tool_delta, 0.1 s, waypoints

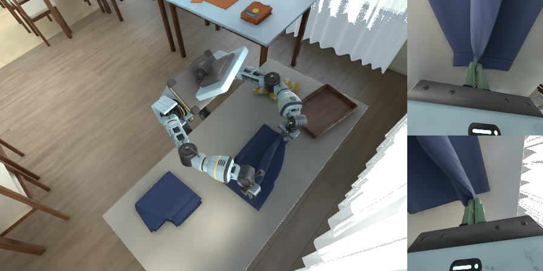R 105 1302 432, 14 98 -13, 72 -19 -67, 3. L 333 1344 810, -21 96 19, -69 -29 66, 4. Base. Camera 1404, -9 84 53, 99 11 0

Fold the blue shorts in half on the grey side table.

R500510553506500500497 L500486518493500500496 B500500500
